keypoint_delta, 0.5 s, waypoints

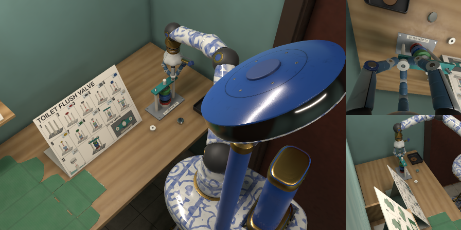R 5 1306 1286, 0 100 0, -88 0 -48, 23, tips 0 -20 146, 17 9 146, -16 9 146. Base. Camera 1472, 0 78 63, 100 0 0

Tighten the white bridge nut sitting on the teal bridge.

R499499500487501464514501535t500509496i485492492m514491493 B500500500
